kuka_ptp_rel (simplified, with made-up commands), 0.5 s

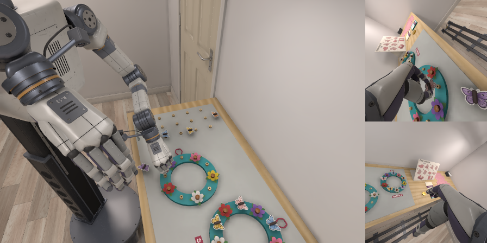R joints 95 58 -67 132 -107 105 -101, 450 -221 506, 0 0 -100, 98 -21 0, 96, tips 15 -12 123, 21 106 124, 4 106 125, -13 107 122, -28 104 102. L joints 14 30 -56 110 11 -56 3, 427 53 83, 22 16 -96, -58 81 0, 11, tips 15 -28 124, 15 -64 125, 6 -44 67, -10 -41 59, -21 -41 53. Torso joints 890. Base. Camera 649 -390 800, -22 70 -68, 95 30 0

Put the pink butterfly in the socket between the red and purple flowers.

R: PTP_REL {A1 0.03, A2 -0.04, A3 0.01, A4 0.03, A5 0.03, A6 0.05, A7 0.06}
L: PTP_REL {A1 -1.61, A2 0.40, A3 0.50, A4 -1.92, A5 -0.88, A6 5.32, A7 0.68}
L: GRIP(0.0)
